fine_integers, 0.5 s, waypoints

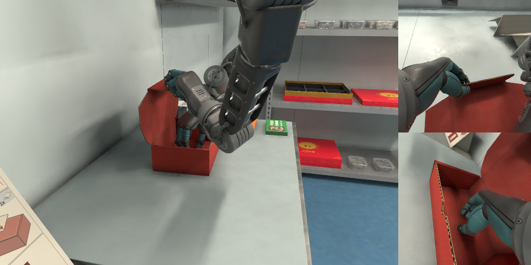R 168 -7 876, 0 0 -100, 60 80 0, 25, tips 15 27 124, 23 67 125, 6 68 125, -10 40 66. L 200 69 1076, 81 -55 -21, -25 -1 -97, 4, tips 17 -42 123, 24 -60 127, 7 -62 128, -10 -43 56. Base. Camera -63 823 1254, 23 -91 -35, -97 -25 0
16791,-706,87551,9861,29776,-16,2541,1507,2703,12429,2332,6699,12491,569,6790,12544,-1021,4038,6570,19971,6888,107628,-11230,17891,-15697,413,1749,-4185,12287,2374,-5956,12680,678,-6239,12758,-991,-4296,5575,0,0,0

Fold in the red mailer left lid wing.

16342,-1088,86634,9755,29769,56,3644,1269,1616,12545,2333,6700,12490,670,6690,12544,-1019,4037,6581,19314,15115,109911,-13927,21335,-14311,3121,1532,-2467,12420,2390,-7023,12498,635,-7053,12540,-986,-4079,6499,-5,8,0
